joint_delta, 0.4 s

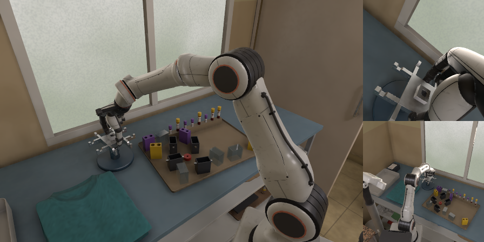R joints 9 29 88 -16 31 6, 779 -100 126, 1 2 -100, 96 -28 0, 48, tips 21 20 176, 21 114 178, 9 64 89, -15 61 80, -31 60 72. Torso joints 512. Base. Camera 121 467 709, 42 -74 -52, -87 -50 1

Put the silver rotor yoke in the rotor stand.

R501513513501470514485t502535493i504465493m500500500r500500500l501500500 B500500500
